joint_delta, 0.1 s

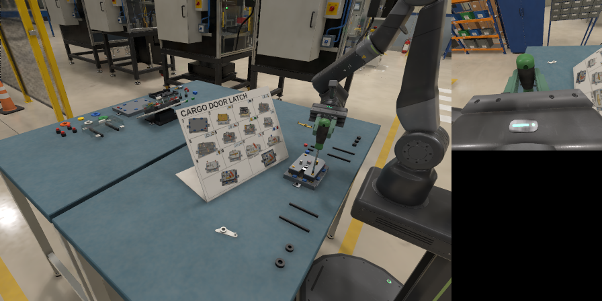R joints 7 25 112 68 92 -139, 317 151 208, -18 95 -24, 98 19 0, 31. Torso joints 487. Base. Camera 141 887 553, 51 -69 -52, -80 -60 2

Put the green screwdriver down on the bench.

R501486499502506510469 B500500500
